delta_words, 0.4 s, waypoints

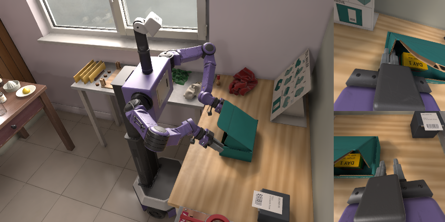R 171 1078 876, 76 58 -28, -25 -14 -96, 24. L 306 1097 1159, 84 42 -33, -35 -3 -94, 6. Base. Camera 1219, -7 66 75, 99 11 0

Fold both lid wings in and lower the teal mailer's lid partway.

R right 9 near 32 tipnear 5 ccw 13 tipleft 15 L right 0 tipaway 0 close 6 B500500500
